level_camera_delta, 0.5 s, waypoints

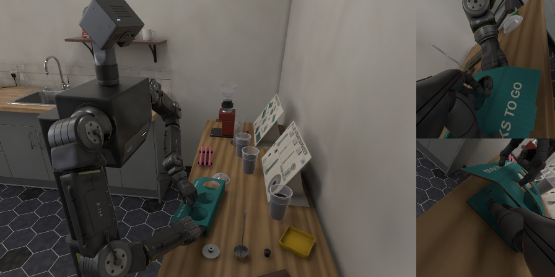R -46 821 750, 1 100 4, 18 -4 98, 26, tips 46 87 63, 22 121 81, 3 130 84, -14 122 82, -33 101 74. L -67 745 873, 18 97 -14, -53 22 82, 42, tips 9 -3 99, 13 -78 101, 5 -37 62, -9 -34 56, -18 -33 50. Base. Camera 808, 1 43 90, 100 -2 0

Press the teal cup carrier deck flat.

R499503498486499503485t500500500i500499499m505478518r499500500l500500499 L508487499505479519499t502500500i500500500m500500499r500501499l500500500 B500500500
